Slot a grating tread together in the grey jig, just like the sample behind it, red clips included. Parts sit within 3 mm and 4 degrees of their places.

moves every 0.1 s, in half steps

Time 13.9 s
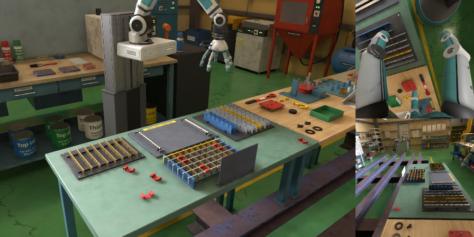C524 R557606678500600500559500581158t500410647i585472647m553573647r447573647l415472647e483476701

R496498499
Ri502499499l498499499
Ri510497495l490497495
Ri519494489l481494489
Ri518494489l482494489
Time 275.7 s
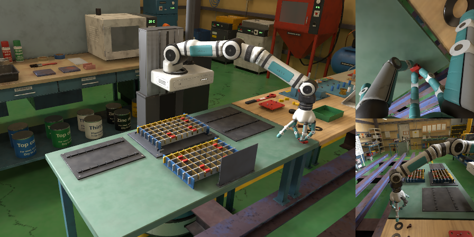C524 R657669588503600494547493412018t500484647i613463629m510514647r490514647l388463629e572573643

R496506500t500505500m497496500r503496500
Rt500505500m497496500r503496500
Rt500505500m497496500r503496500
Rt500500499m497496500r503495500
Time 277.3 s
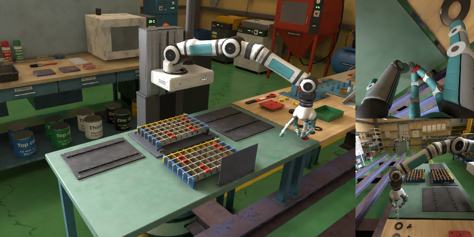C524 R657663589503600494547493412009t500488647i601467639m508510646r493511647l401468640e572571643

R496460500
R496474502
Ri501500499r502496498
R498494500
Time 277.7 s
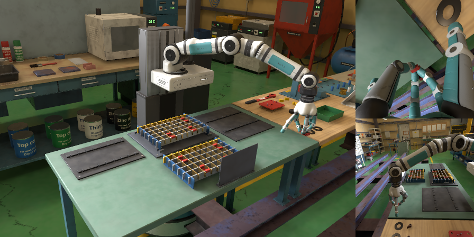C524 R657659589503600494547493412009t500488647i600468640m508510646r493511647l403468641e571568644

hold
Ri498501501
R494494500
R482484501
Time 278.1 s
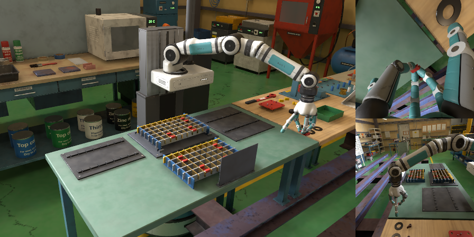C524 R657659588503600494547493412009t500488647i598468640m508510646r493511647l403468641e571568644

R466474501
R436470501502500500500
R410472500502498500500
R394474498502498500500
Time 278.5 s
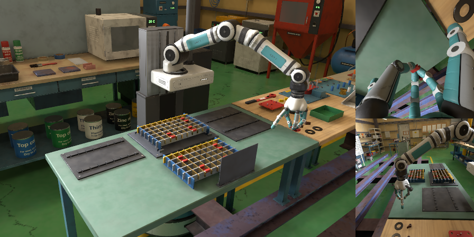C524 R642653588503600495547494412009t500488647i598468640m508510646r493511647l403468641e564551644

R390480499504498502500
R390484499504498504500
R390488499
R388488499502496502500
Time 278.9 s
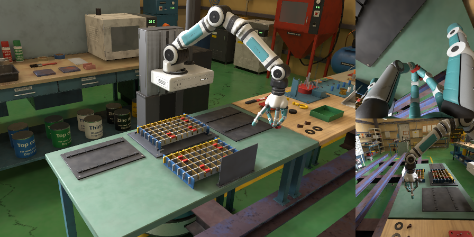C524 R618650588502600497549496413009t500488647i598468640m508510646r493511647l403468641e551535646

R388490499502496502500
R388490499502498502500
R388492501504498504500
R388494499
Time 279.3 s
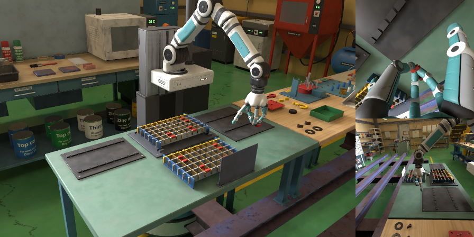C524 R593649588501600499551498414009t500488647i598468640m508510646r493511647l403468641e538524647

R390494499502498502500
R388494499502496502500
R388496499502496504500
R388496499504498504500
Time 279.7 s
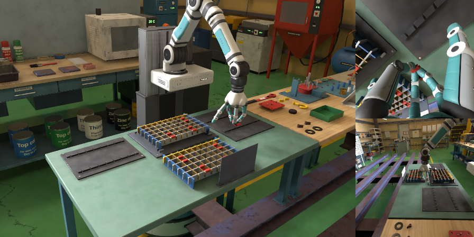C524 R569648588500600500553500415009t500488647i598468640m508510646r493511647l403468641e527517649

R390496499
R390498499502498502500
R388498501502496502500
R388498501502498504500
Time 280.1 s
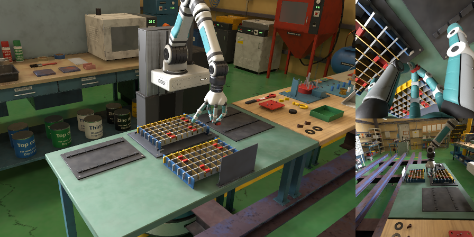C524 R545648587500600502554502416009t500488647i598468640m508510646r493511647l403468641e516513651

R390498499502498504500
R390500499
R390502499502498502500
R390502499502496504500
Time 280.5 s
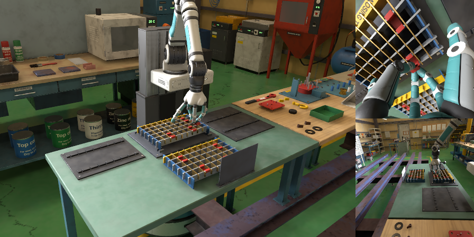C524 R521648587498600504556504417009t500488647i598468640m508510646r493511647l403468641e507511652

R390502499502496504500t501506497m499497499r501496498
R388502499502498504500
R388504499502498504500
R390506499
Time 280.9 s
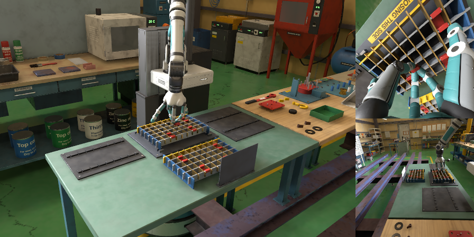C524 R499649587497600506557506418009t500489647i598468640m508511647r493511647l403468641e499511652

R392506498502498502500
R396510498502498504500
R404516498502498504500
R432516499
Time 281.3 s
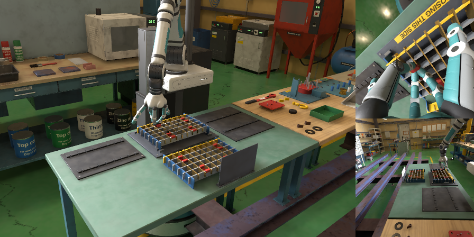C524 R475652586496600507559508419009t500489647i598468640m508511647r493511647l403468641e491513648

R464514499
R488508500
R498504500
hold
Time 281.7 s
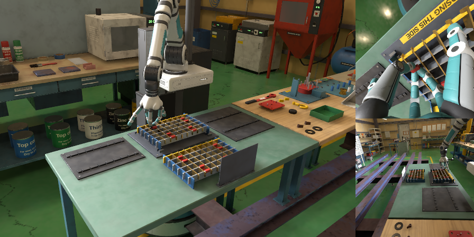C524 R472654586495600507559509419009t500489647i598468640m508511647r493511647l403468641e489514646

R500500502
R500500502
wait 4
R502500502
hold
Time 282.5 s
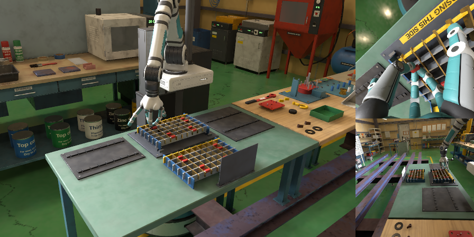C524 R472655586495600507559509419009t500489647i598468640m508511647r493511647l403468641e489514646

R502500502
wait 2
R500496500
R500494500
R500494500
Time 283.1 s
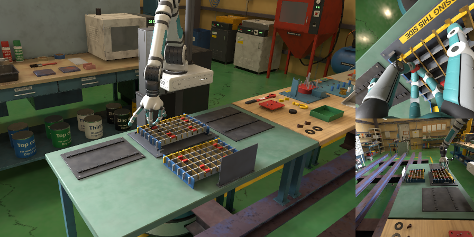C524 R472654586495600507559509419009t500489647i598468640m508511647r493511647l403468641e489514646

hold
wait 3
R500500500
R500504500
R500506502
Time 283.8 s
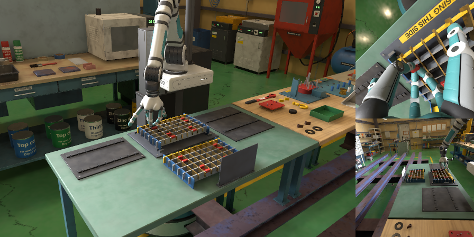C524 R472655586495600507559509419009t500489647i598468640m508511647r493511647l403468641e489514646

R500506502
R502504500
R502502498
R500504500498500498500
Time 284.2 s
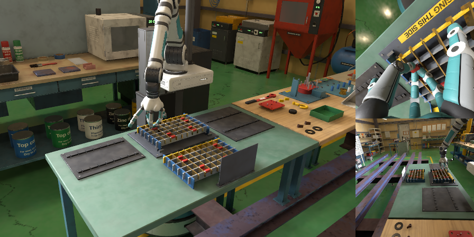C524 R473656586495600507559509419009t500489647i598468640m508511647r493511647l403468641e489515645

R498504504496500496500
R498502506
R498502506494500496500
R496504504490500492500
